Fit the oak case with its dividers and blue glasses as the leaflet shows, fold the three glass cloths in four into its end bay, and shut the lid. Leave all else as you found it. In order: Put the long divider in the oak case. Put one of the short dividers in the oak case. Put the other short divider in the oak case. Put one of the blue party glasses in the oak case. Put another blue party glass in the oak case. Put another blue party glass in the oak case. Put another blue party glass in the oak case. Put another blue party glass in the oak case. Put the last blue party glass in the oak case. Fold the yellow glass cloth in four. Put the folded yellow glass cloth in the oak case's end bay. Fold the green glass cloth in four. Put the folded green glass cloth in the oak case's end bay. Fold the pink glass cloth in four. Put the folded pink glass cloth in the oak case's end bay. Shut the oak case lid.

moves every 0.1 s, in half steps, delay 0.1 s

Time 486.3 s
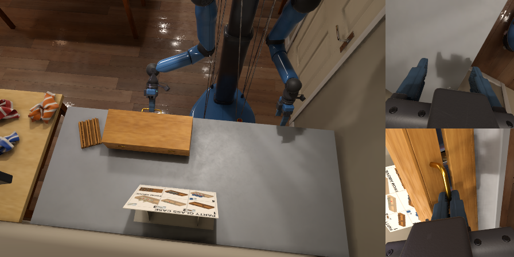C567 R440832418493565425506576565008e518780489 L621824399496593463492537593070e613777500

R499508502
R499508502498502499500
R499508502
R499506502
R499504502500500500500
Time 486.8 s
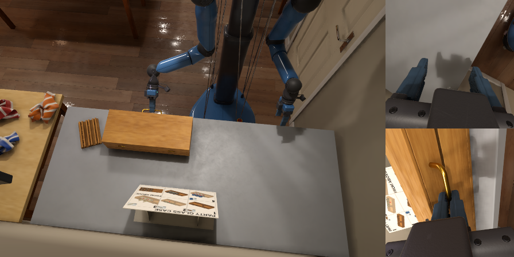C567 R440835418492565424506576564008e518780489 L621824399496593463492537593070e613777501

R499504502
R500504500
R500502500
R499504502
hold
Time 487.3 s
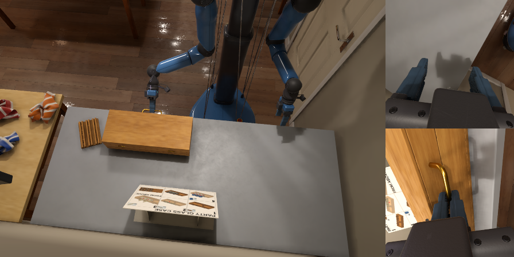C567 R440836418492564424506576564008e518780489 L621824399496593463492537593070e613777500

R500500500500500500500
hold
hold
hold
hold
hold
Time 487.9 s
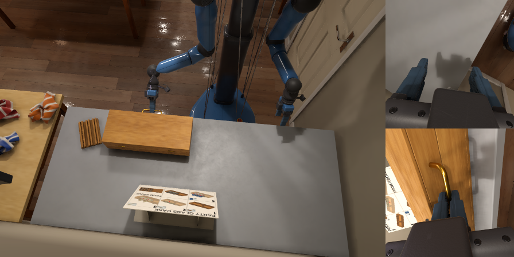C567 R440836418492564424506577564008e518780489 L621824399496593463492537593070e613777500

R500500500500500500516
hold
hold
hold
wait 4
R500498504503500499500
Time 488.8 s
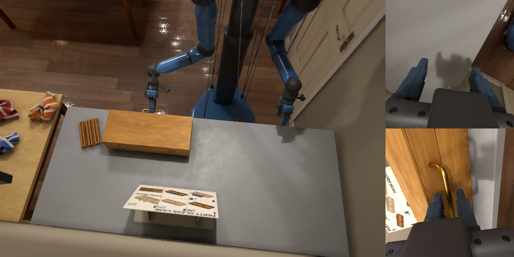C567 R440836418492564424506577564024e518780489 L621824399496593463492537593070e613777500

R498494508505500498500
R495488513510502499500
R492482519517500498503
R489474524520500497500
R488466526522500498509
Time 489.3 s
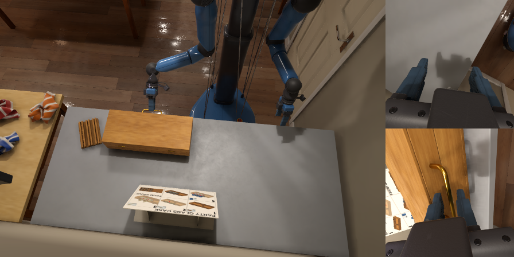C567 R439832422493572431507570571024e517780489 L621824399496593463492537593070e613777500

R489460521520500497500
R490454515517500498507
R491452513517500498500
R490452510516500500508
R490450510514498499500
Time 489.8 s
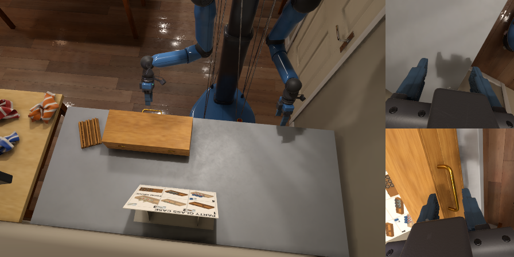C567 R436820427494583444509556582047e513781487 L621824399496593463492537593070e613777500

R491450509512498499512
R492448502509496500500
R496448495506494501513
R497448494504494502500
R496448495501496503511
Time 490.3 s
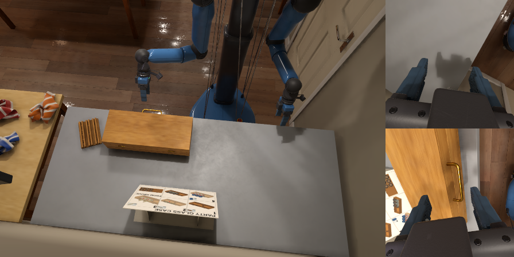C567 R434806428495587452506549587074e506781485 L621824399496593463492537593070e613777500

R496450495501496503500
R498452495504494502507
R498460495
R497470496502498501500
R496480498500498500500
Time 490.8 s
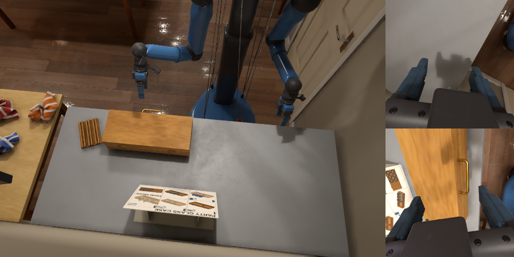C567 R433794426495588453502547588092e500780482 L621824399496593463492537593070e613777500

R498486499500498500500
hold
hold
hold
hold
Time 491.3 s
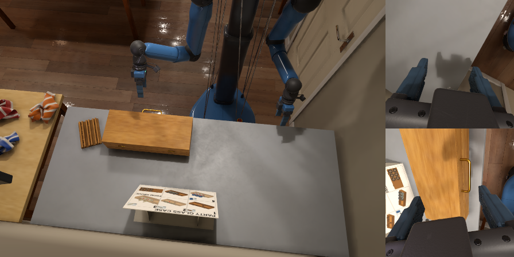C567 R433792426496588453501547588092e499780481 L621824399496593463492537593070e613777500

hold
hold
hold
hold
hold
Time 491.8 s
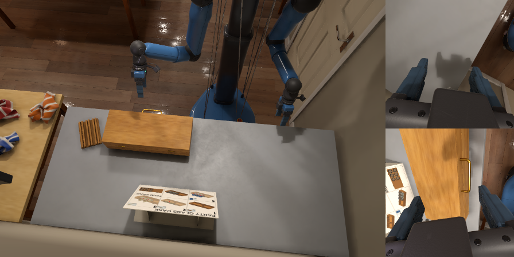C567 R433792426496588453501547588092e499780481 L621824399496593463492537593070e613777500

hold
hold
hold
hold
hold
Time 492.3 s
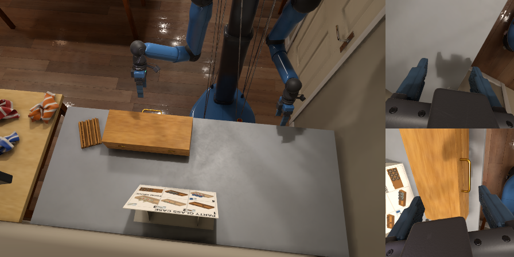C567 R433792426496588453501547588092e499780481 L621824399496593463492537593070e613777500

done
